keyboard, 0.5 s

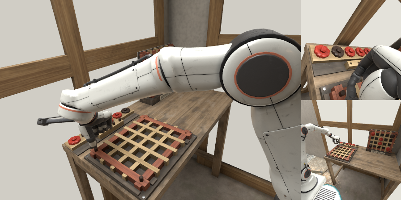R -248 450 553, -2 100 6, -12 -6 99, 0, tips 24 58 154, 27 72 155, 10 64 89, -15 61 79, -31 59 72. Base. Camera 524, -2 44 90, 100 6 0

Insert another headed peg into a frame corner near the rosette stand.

> f17 s4 thumb -3 -21 9 index -4 20 10 middle 0 1 -2 ring 1 1 -2 little -1 2 -3
